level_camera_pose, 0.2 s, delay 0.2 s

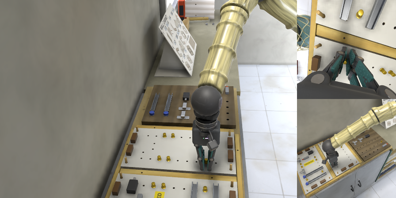R 123 726 783, 0 100 1, -98 0 19, 10. Base. Camera 777, -4 52 85, 100 9 0
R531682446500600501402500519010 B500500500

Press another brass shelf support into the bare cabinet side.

R531681446500600500402500519000
